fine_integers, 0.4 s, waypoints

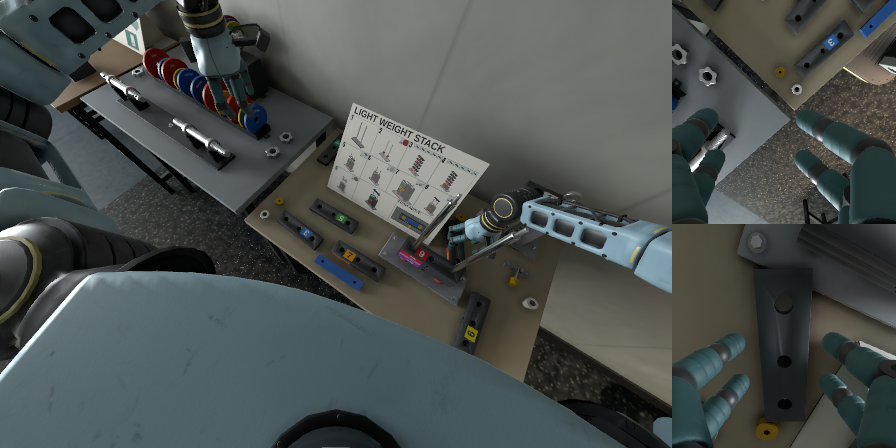R 484 -260 65, -5 1 -100, -15 99 2, 57, tips 19 -37 131, 19 37 131, -19 37 131, -19 -37 131. L 444 356 402, 0 1 -100, -87 -49 -1, 58, tips 19 17 131, 19 -57 131, -19 -57 131, -19 17 131. Base. Camera 113 22 713, 42 15 -90, 34 -94 0
48360,-26005,6494,2392,-30825,-207,5717,1856,-3685,13124,1857,3652,13116,-1857,3689,13117,-1857,-3701,13113,44404,35630,40246,-27051,15821,-14,5777,1861,1666,13063,1857,-5730,13102,-1857,-5721,13122,-1857,1679,13082,0,0,0

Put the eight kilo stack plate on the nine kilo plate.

48340,-25951,2390,2385,-30829,-206,5773,1856,-3751,13092,1857,3681,13115,-1857,3744,13113,-1857,-3745,13100,44400,35624,40254,-27049,15822,-16,5780,1861,1663,13066,1857,-5804,13107,-1857,-5793,13128,-1857,1673,13087,0,6,-1
